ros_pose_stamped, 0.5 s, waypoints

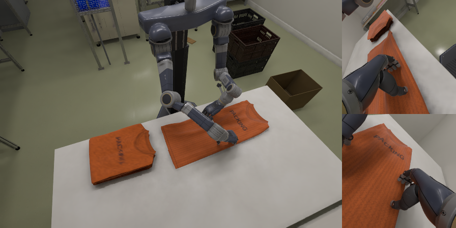R 615 -70 832, 0 0 -100, 13 99 0, 65, tips 15 7 124, 21 87 126, 4 87 125, -13 88 122, -27 87 110. L 418 -45 833, 0 0 -100, 12 99 0, 65, tips 15 -7 124, 21 -87 125, 4 -87 125, -12 -87 122, -28 -89 109. Base. Camera 868 -557 1748, -52 26 -81, 47 88 -1
right_pose: {position: {x: 0.6152, y: -0.0698, z: 0.8319}, orientation: {x: 0.065, y: 0.998, z: 0.001, w: 0.002}}
right_gripper: {position: 0.0653}
right_thumb: {thumb_x: 0.0147, thumb_y: 0.0067, thumb_z: 0.1242}
right_index: {index_x: 0.0211, index_y: 0.0872, index_z: 0.1255}
right_middle: {middle_x: 0.0037, middle_y: 0.0869, middle_z: 0.1253}
right_ring: {ring_x: -0.0128, ring_y: 0.0876, ring_z: 0.1219}
right_little: {little_x: -0.0270, little_y: 0.0872, little_z: 0.1098}
left_pose: {position: {x: 0.4181, y: -0.0445, z: 0.8326}, orientation: {x: 0.062, y: 0.998, z: 0.000, w: 0.002}}
left_gripper: {position: 0.0652}
left_thumb: {thumb_x: 0.0147, thumb_y: -0.0068, thumb_z: 0.1241}
left_index: {index_x: 0.0209, index_y: -0.0869, index_z: 0.1251}
left_middle: {middle_x: 0.0037, middle_y: -0.0871, middle_z: 0.1249}
left_ring: {ring_x: -0.0125, ring_y: -0.0874, ring_z: 0.1217}
left_little: {little_x: -0.0277, little_y: -0.0889, little_z: 0.1090}
base: {forward: 0.0000, left: 0.0000, turn_left: 0.000}

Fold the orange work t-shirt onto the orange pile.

right_pose: {position: {x: 0.6150, y: -0.0697, z: 0.8177}, orientation: {x: 0.065, y: 0.998, z: 0.001, w: 0.002}}
right_gripper: {position: 0.0649}
right_thumb: {thumb_x: 0.0147, thumb_y: 0.0064, thumb_z: 0.1242}
right_index: {index_x: 0.0211, index_y: 0.0877, index_z: 0.1255}
right_middle: {middle_x: 0.0036, middle_y: 0.0875, middle_z: 0.1252}
right_ring: {ring_x: -0.0128, ring_y: 0.0874, ring_z: 0.1219}
right_little: {little_x: -0.0279, little_y: 0.0903, little_z: 0.1085}
left_pose: {position: {x: 0.4181, y: -0.0445, z: 0.8289}, orientation: {x: 0.062, y: 0.998, z: 0.000, w: 0.002}}
left_gripper: {position: 0.0649}
left_thumb: {thumb_x: 0.0147, thumb_y: -0.0065, thumb_z: 0.1240}
left_index: {index_x: 0.0209, index_y: -0.0872, index_z: 0.1250}
left_middle: {middle_x: 0.0037, middle_y: -0.0874, middle_z: 0.1249}
left_ring: {ring_x: -0.0124, ring_y: -0.0879, ring_z: 0.1217}
left_little: {little_x: -0.0277, little_y: -0.0890, little_z: 0.1090}
base: {forward: 0.0001, left: 0.0000, turn_left: 0.000}
